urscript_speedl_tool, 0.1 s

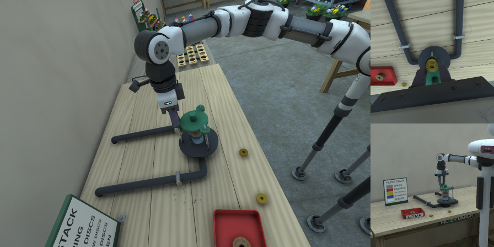R -99 353 383, 0 100 0, -14 0 99, 28. Base. Camera 534, -13 70 70, 98 19 0

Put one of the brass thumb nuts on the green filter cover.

speedl(in_tool([0.000, 0.003, 0.000, 0.00, 0.04, 2.01]), a=5)
rq_move(255)
set_base([0.000, 0.000, 0.00])
